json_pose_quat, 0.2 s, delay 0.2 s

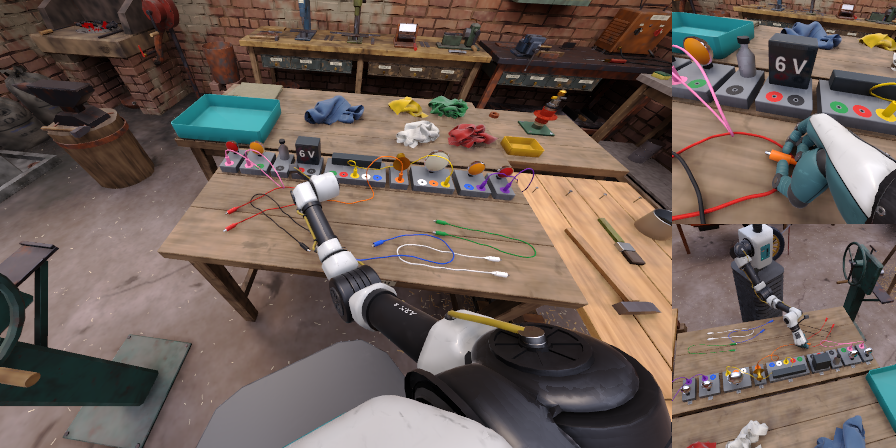R 705 -182 800, 31 41 -86, 79 -61 0, 2, tips 18 34 106, 18 58 108, 7 44 65, -10 41 58, -22 41 52. Base. Camera 101 -34 1390, 57 -27 -78, -39 -92 3
{"arm": {"position": [0.705, -0.182, 0.800], "rotation": [0.119, -0.866, -0.424, -0.238], "gripper": 0.002, "thumb": [0.018, 0.034, 0.106], "index": [0.018, 0.058, 0.108], "middle": [0.007, 0.044, 0.065], "ring": [-0.010, 0.041, 0.058], "little": [-0.022, 0.041, 0.052]}, "base": [0.000, 0.000, 0.000]}

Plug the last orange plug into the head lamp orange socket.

{"arm": {"position": [0.724, -0.149, 0.810], "rotation": [0.122, -0.863, -0.423, -0.247], "gripper": 0.000, "thumb": [0.018, 0.036, 0.105], "index": [0.019, 0.054, 0.106], "middle": [0.007, 0.044, 0.067], "ring": [-0.010, 0.042, 0.059], "little": [-0.021, 0.041, 0.054]}}
